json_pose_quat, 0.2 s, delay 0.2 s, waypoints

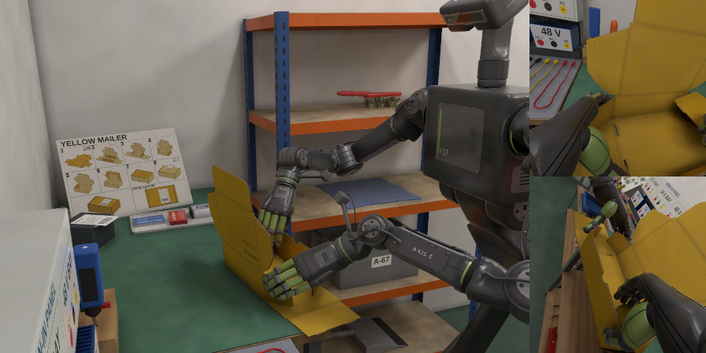R 485 -187 64, 13 -2 -99, 53 84 5, 50, tips 15 15 124, 21 79 125, 4 80 125, -12 79 122, -28 82 109. L 507 8 55, 17 -68 -71, -97 -26 2, 96, tips 15 33 111, 21 -126 111, 4 -126 112, -13 -126 109, -29 -120 89. Base. Camera 820 932 556, -25 -93 -27, -96 26 -3
{"right": {"position": [0.485, -0.187, 0.064], "rotation": [0.068, 0.279, 0.958, 0.009], "gripper": 0.050, "thumb": [0.015, 0.015, 0.124], "index": [0.021, 0.079, 0.125], "middle": [0.004, 0.080, 0.125], "ring": [-0.012, 0.079, 0.122], "little": [-0.028, 0.082, 0.109]}, "left": {"position": [0.507, 0.008, 0.055], "rotation": [0.238, 0.737, -0.559, 0.295], "gripper": 0.096, "thumb": [0.015, 0.033, 0.111], "index": [0.021, -0.126, 0.111], "middle": [0.004, -0.126, 0.112], "ring": [-0.013, -0.126, 0.109], "little": [-0.029, -0.120, 0.089]}, "base": [0.000, 0.000, 0.000]}

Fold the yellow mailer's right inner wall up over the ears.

{"right": {"position": [0.481, -0.192, 0.064], "rotation": [0.061, 0.310, 0.949, 0.002], "gripper": 0.065, "thumb": [0.015, 0.006, 0.124], "index": [0.021, 0.087, 0.125], "middle": [0.004, 0.088, 0.125], "ring": [-0.012, 0.093, 0.121], "little": [-0.027, 0.088, 0.109]}, "left": {"rotation": [0.240, 0.736, -0.559, 0.295], "thumb": [0.015, 0.032, 0.111], "index": [0.021, -0.125, 0.111], "middle": [0.004, -0.125, 0.112], "little": [-0.029, -0.121, 0.088]}, "base": [0.000, 0.000, -0.001]}
